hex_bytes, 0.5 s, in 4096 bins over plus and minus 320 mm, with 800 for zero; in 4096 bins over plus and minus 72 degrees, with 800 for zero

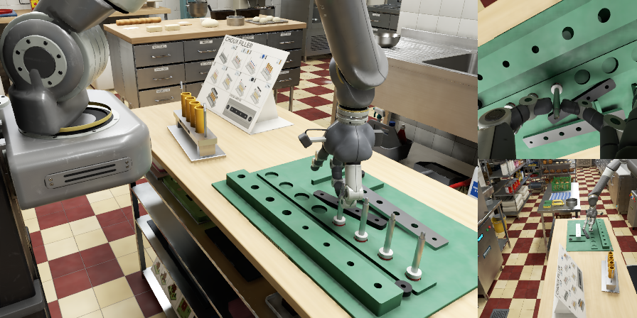R 220 453 750, 0 100 0, -5 0 100, 12, tips 0 -20 158, 30 125 157, 0 15 160, -30 125 157. Base. Camera 1375, 0 44 90, 100 0 0

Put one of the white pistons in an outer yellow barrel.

7FF8007C0800800800FFF80083A7DE8007D082480079A7C08007CD82C800800800
